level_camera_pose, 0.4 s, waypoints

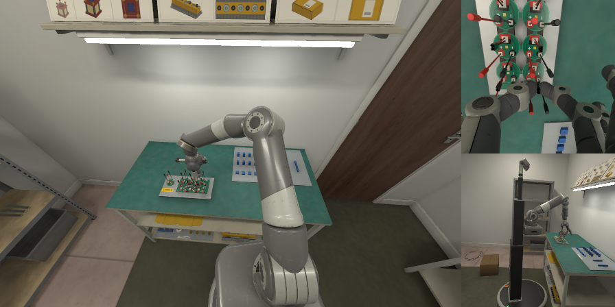R -197 759 570, 0 99 11, 7 -11 99, 0, tips 0 -13 176, 30 95 176, 0 10 178, -30 94 176. Base. Head -7 46. Camera 896, 0 72 70, 100 0 0
R451690392500599511507489599000t500500500i500500500m500500500r500500500 B500500500 E500500

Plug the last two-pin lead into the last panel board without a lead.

R451691392500599511507489599001t500514494i500501500m500478489r500501499
